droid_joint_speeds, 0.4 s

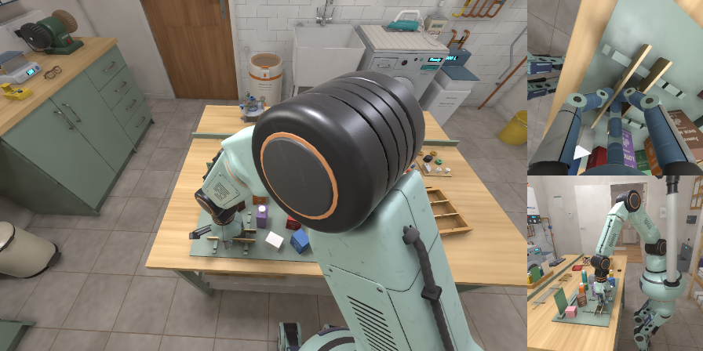R joints -46 31 113 -10 31 55, 299 331 36, 0 0 -100, 100 0 0, 0, tips 0 -10 146, 6 4 145, -5 4 146. Torso joints 288. Base. Camera 47 214 683, 62 3 -78, 5 -100 0

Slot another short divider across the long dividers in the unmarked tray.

[0.01, -0.21, 0.02, 0.05, 0.19, -0.11, 0.97, 0.000, 0.000, 0.000, 0.000, 0.000, 0.000, 0.000, 0.000, 0.000, 0.000, 0.000, 0.000, 0.000]
